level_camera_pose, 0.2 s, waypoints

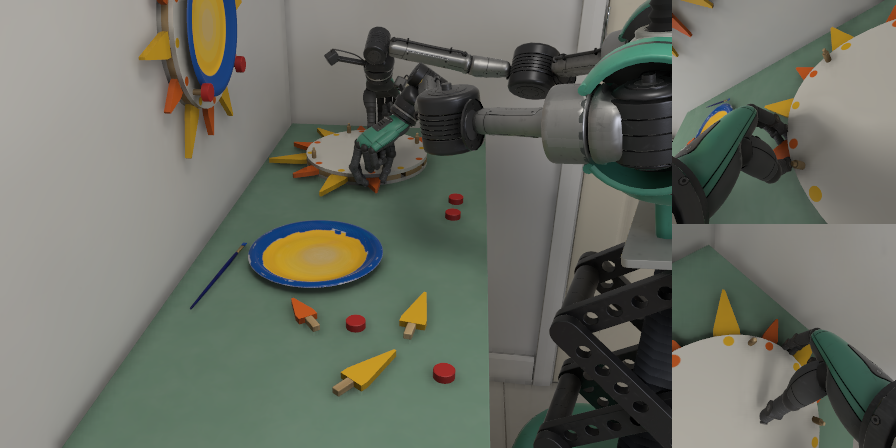R 76 558 1558, -2 98 -18, 16 18 97, 95, tips 15 -12 123, 23 98 126, 6 97 126, -10 40 66, -22 39 60. L 63 582 1327, -1 100 -2, 96 2 26, 22, tips 10 -29 123, 24 -65 125, 7 -66 125, -11 -43 56, -22 -42 51. Base. Camera 603, -1 46 89, 100 3 0
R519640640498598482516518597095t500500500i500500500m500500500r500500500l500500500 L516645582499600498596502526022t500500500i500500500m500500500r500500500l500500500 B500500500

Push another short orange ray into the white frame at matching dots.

R517631639497598481514519597092i500496501m500501500r500500499l500500499 L516646582499600498597501526008t509463483i497520492m499520491r501500501l501501501
